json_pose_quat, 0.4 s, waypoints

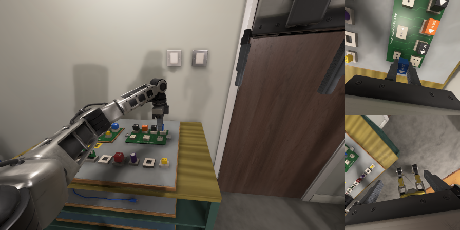R 403 15 368, 0 0 -100, 0 -100 0, 110. L 525 395 93, -1 -1 -100, 88 47 -1, 23. Base. Camera 117 51 404, 76 50 -42, 55 -83 0
{"right": {"position": [0.403, 0.015, 0.368], "rotation": [0.000, 1.000, 0.000, 0.001], "gripper": 0.110}, "left": {"position": [0.525, 0.395, 0.093], "rotation": [0.002, -0.513, -0.859, 0.007], "gripper": 0.023}, "base": [0.000, 0.000, 0.000]}

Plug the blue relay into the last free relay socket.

{"right": {"rotation": [0.000, 1.000, 0.000, 0.000]}, "left": {"position": [0.565, 0.411, 0.081], "rotation": [0.000, -0.513, -0.859, 0.001], "gripper": 0.000}}
